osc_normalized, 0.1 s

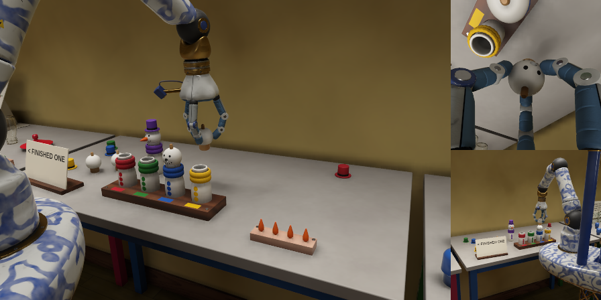R 445 -276 160, 3 -3 -100, 97 -23 3, 39, tips 0 -27 146, 24 14 146, -24 14 146. Base. Camera -375 -398 392, 95 8 -31, 7 -100 -4

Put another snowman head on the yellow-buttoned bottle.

[-0.035, 0.000, 0.017, -0.015, 0.015, 0.225, 0.66, 0.000, 0.000, 0.000, 0.000, 0.000, 0.000, 0.000, 0.000, 0.000, 0.000, 0.000, 0.000]
